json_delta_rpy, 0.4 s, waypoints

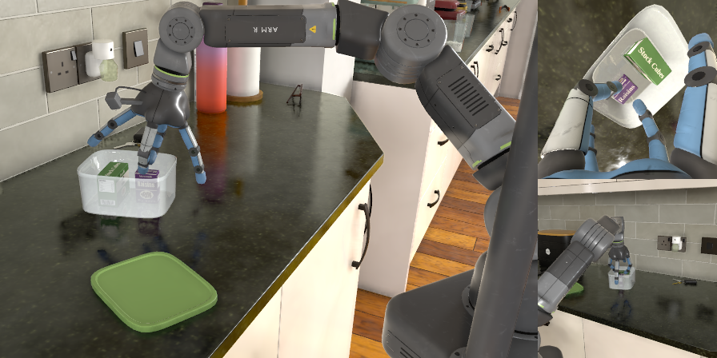R 499 436 83, 16 22 -96, 81 -58 0, 28, tips 0 -22 147, 102 0 139, 1 23 146, -100 0 140. Camera -449 759 477, 79 -48 -39, -50 -86 4

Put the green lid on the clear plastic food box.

{"arm": {"position": {"x": -0.1, "y": 0.3, "z": 49.6}, "grip": 0.18, "thumb": {"thumb_x": 0.0, "thumb_y": 0.5, "thumb_z": -0.2}, "index": {"index_x": 12.3, "index_y": 0.0, "index_z": -9.8}, "middle": {"middle_x": -0.8, "middle_y": -0.5, "middle_z": -0.2}, "ring": {"ring_x": -14.7, "ring_y": 0.0, "ring_z": -10.8}}}
